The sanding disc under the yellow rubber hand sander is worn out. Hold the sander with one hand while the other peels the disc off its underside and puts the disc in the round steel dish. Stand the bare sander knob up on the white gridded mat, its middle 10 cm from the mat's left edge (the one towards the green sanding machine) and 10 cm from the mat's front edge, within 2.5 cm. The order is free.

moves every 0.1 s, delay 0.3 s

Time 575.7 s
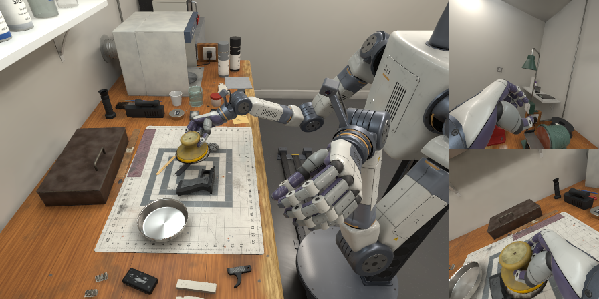C539 R471646441461555427415508552026t515518624i515572625m506545563r490541557l478541551e586649486 L521574314416544468496554584029t515476625i521432625m504432625r488431622l472430610e583646338

R502493488495502493500e490494498 L483508523489515493500m500499500
R502493488495502493500e490494499 L484509524489515493500
R502493488495502492500e490493499 L484510524489515494500
R502493488495502492500e490493499 L484511525489515494500
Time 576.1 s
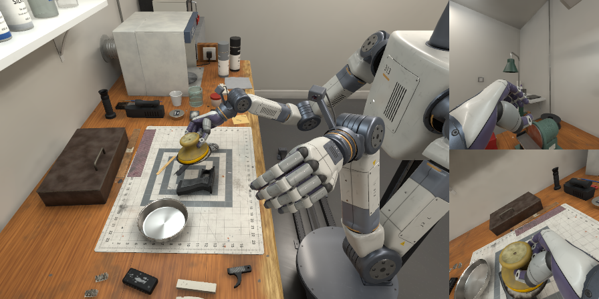C539 R472644436465554423417520552025t515519624i515572625m506545563r490543556l478542551e582647486 L514577323415548477518566573024t515472624i521433625m504433625r488432622l472430610e586647334

R502494487495501493500e490494498 L485512525489515494500
R502494487495501493500e490494498 L486513526489516495500
R502493488495502493500e490493498 L487513527489516495500
R502493488495502493500e490492499 L487514527490516495500
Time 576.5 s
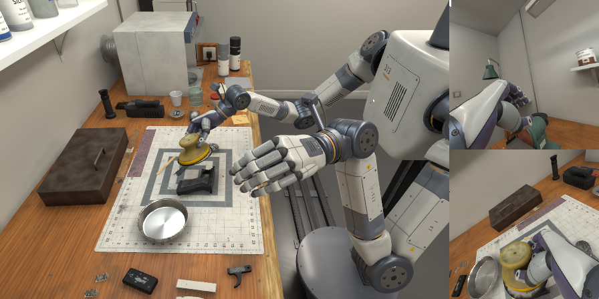C539 R473641431468552421421532553024t515519624i515572625m506545563r490543556l478542551e578644485 L507581333416553486537574556026t515474624i521433626m504433625r488432622l472430610e589646328

R502493488495502493500e490492499 L488514527491516495500
R502494488495501492500e490492498 L488516528491517496500
R502493488495502493500e490493497 L489517529491517496500
R502493488495502493500e491493498 L490518530491517496500
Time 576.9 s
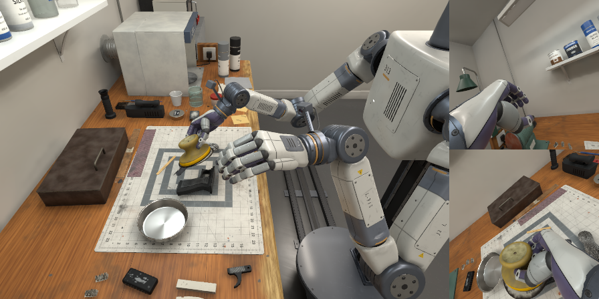C539 R474638426471549418426543552024t515519624i515572625m506545563r490543556l478542551e575642485 L502586344418558495553577535026t515474624i521433626m504433625r488432622l472430610e591645322

R502493487495502493500e491492498 L491518530491518496500
R502494488495501493500e491492498 L492519530492518497500
R502493487495501493500e491492497 L493521531493519497500
R502494488495501493500e492493497 L493522532494519498500
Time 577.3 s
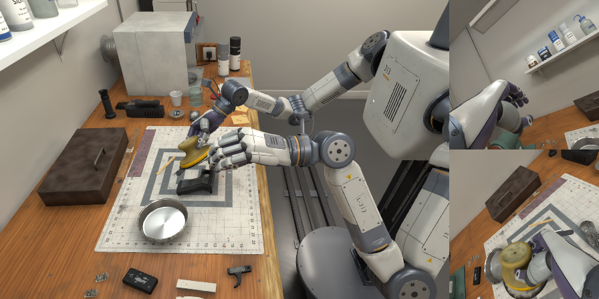C539 R475636421473546415433554551024t515520624i515572625m506545563r490543556l478542551e571639484 L498593356422563506563577511026t515474624i521433626m504433625r488432622l472430610e592642316

R502493488495502493500t501515497e492492498 L494522532495519498500
R502495490495502493500e493493499 L495523532496519498500
R501495492496501495500e494493501 L496524533497519498500
R501497495498501497500e495494503 L497526534498520498500
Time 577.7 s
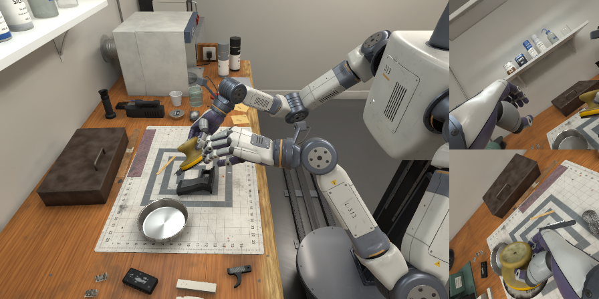C539 R475633416476542413439563548023t515520624i515572625m506545563r490543556l478542551e567636483 L495602369428567518566574487026t515474624i521433626m504433625r488432622l472430610e592638311

R500498498e497496504 L497526532499519499500
R500499499499500499500e498498503 L498524528500516499500
L499519523501513499500
L499513517501509499500
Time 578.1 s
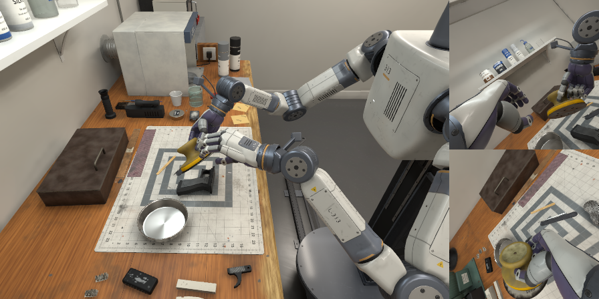C539 R476631413477539411445570545023t515520624i515572625m506545563r490543556l478542551e565633483 L494612383436570532562571466026t515474624i521433626m504433625r488432622l472430610e590634307

L499508510501505499500
hold
hold
hold
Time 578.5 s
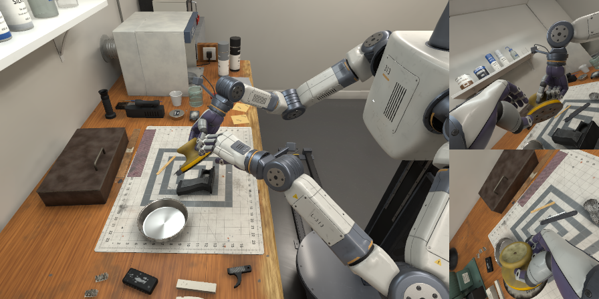C539 R476631412477539411446571545023t515520624i515571625m506545563r490543556l478542551e564632483 L493620393444571543555571456026t515474624i521433626m504433625r488432622l472430610e587630305

L500501501
L500503504499499501500
L499506507499498501500
L498508510498497501500t500495500i500506500m500504500r500505500l500506500
L496509511
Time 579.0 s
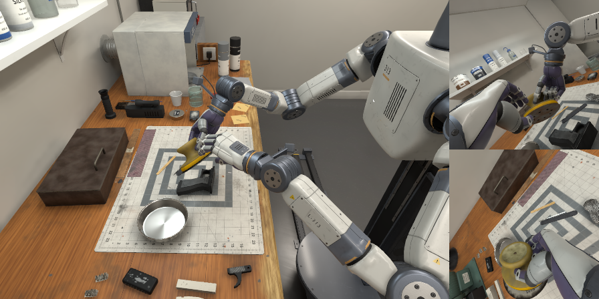C539 R476631412477539411446571545023t515520624i515571625m506545563r490543556l478542551e564632483 L493621394446571545555570455026t515474624i521433626m504433625r488432622l472430610e586630305

L495510510498498500500t500495500i500507500m500504500r500505500l501506500
L495509508499498500500t500496500i500507499m500505500r500505500l501507499
L496507505t500496500i500507499r500505500l500507500
L498504502t500496500i500506500m500505500r500505500l500506500
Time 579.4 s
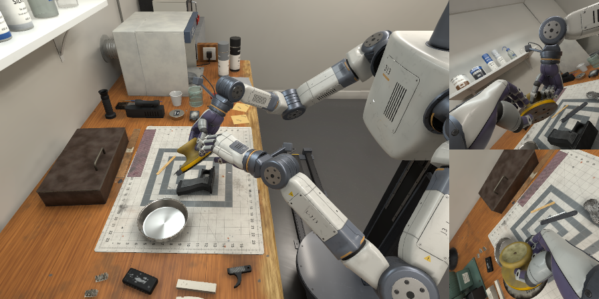C539 R476631412477539411446571545023t515520624i515571625m506545563r490543556l478542551e564632483 L492624398443571542555570455019t515470624i521437626m504436625r488436622l472434610e586635310

L499502501t500495500i500504500m500505500r500506500l500505500
Lt500495500i500505500m500505500r500506500l500505500
Lt500495500i500503500m500505500r500506500
Lt500495500i500501500m500505500
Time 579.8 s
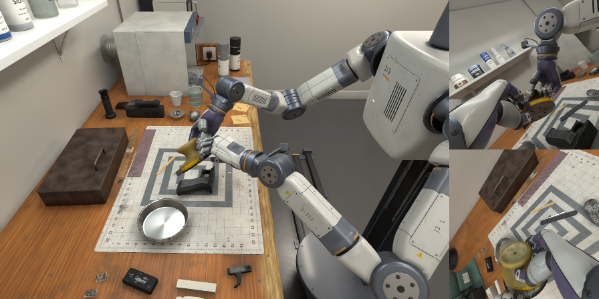C539 R476631412477539411446571545023t515520624i515571625m506545563r490543556l478542551e564632483 L491627400443572540556570456008t515466624i521444625m504441625r488441622l472442610e586637314

Lt500499499i500502499m500499500r500505500l500504500
Lt500492497i499506498m500500499
Lt501485494i499510496m500502498r500503499
Lt502480492i499512495m500504498r501504498
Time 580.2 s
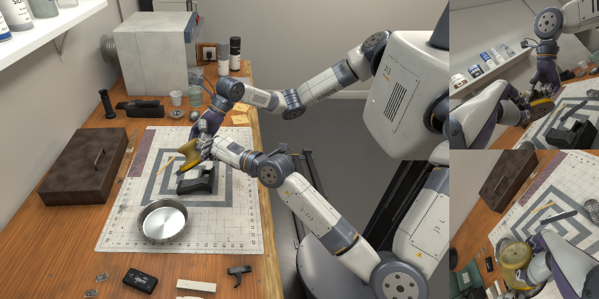C539 R476631412477539411446571545023t514520623i515571625m506545563r490543556l478542551e564632483 L490627400443571540556570456000t515461625i521447626m504447625r487448622l472447610e586637314

hold
hold
L500501499500500501500
L501502499501500502500m500503499
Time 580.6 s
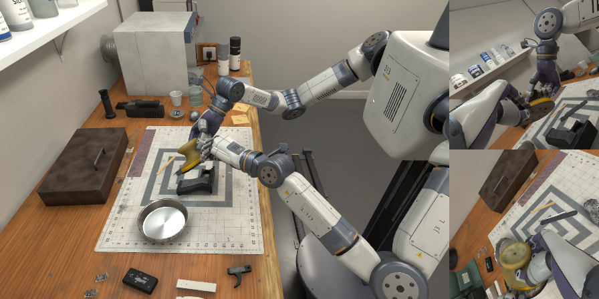C539 R476631412477539411446571545023t514520624i515571625m506545563r490543556l478542551e564632483 L490627400443571540556570456000t516460624i521448625m504447624r487450622l472450610e586637314

L503504497502500503500
L505506497503500504500
Rt504520497i503479495 L506508495504500505500
L507508495505500505500
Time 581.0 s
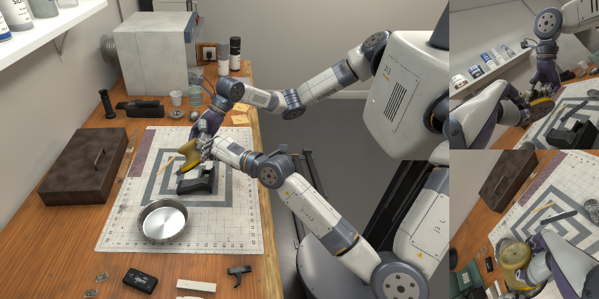C539 R476631412477539411446571545023t514520624i515571625m506545563r490543556l478542551e564632483 L490627400442571540555571456000t516459624i521448625m504448624r487450622l472450610e586637314

Rt507522496i503481495 L508507492504500505500
L510505489503501505500
L507502482503502504500
L502503476503503502500t501483493i498513495m501504498
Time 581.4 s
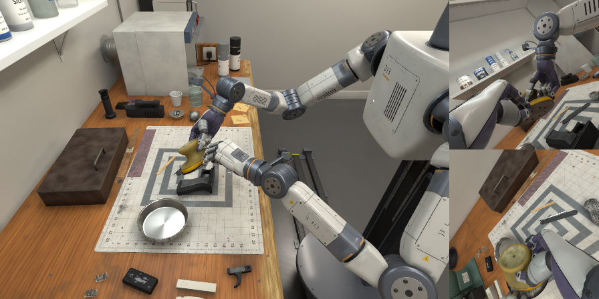C539 R476631412477539411446571545024t512518624i515569625m506545563r490543556l478542551e564632483 L492629399437564544550576460000t516459624i521448626m504448625r488450622l472450610e592640314

Rt501521495 L491504469503504501500
L481507464503504501500
L470509461503504502500
L463510463503505502500r499500500
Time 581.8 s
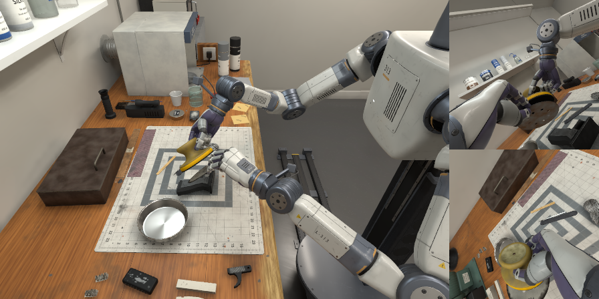C539 R476631412477539411446571545023t516519625i516569625m506545563r490543556l478542551e564632483 L495631392435559548545581462000t516459624i521448626m504447625r488452621l472450610e597638307

R503501497501499502500 L457509466502504501500
R506503494502498504500e502500506 L454509470502504501500
R511507487504497508500e504501510 L458509476501504501500
R515510482506496511500e506504508 L463508480501503501500
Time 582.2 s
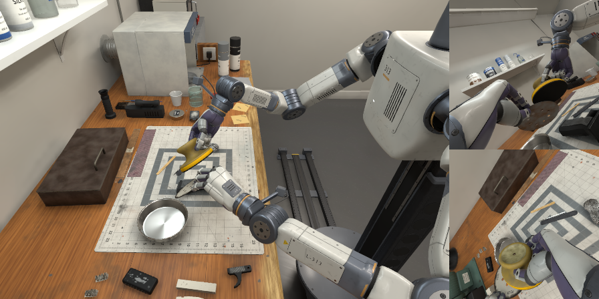C539 R476631412477539411446571545022t516520625i516569625m506545563r490543556l478542551e564632483 L484634378437555554541583463000t515459624i519448626m504448625r488453621l472450610e588619294

R520514476508494514500 L473506486501502500500
R522514473509493516500 L482504491
R524515471509493517500 L492502496
R524515471509493517500
